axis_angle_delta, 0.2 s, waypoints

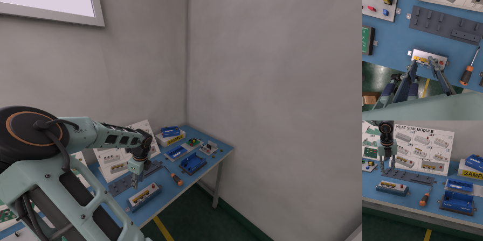R 397 -248 1000, 22 4 -97, 21 -98 1, 38. Base. Camera -34 55 1569, 46 -78 -42, -86 -50 0

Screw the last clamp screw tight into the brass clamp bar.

position: -0.3 -1.7 1.0; rotation: 0.03 -0.36 -0.93 20.6; gripper: 7.1
base: 0.0 0.0 0.0
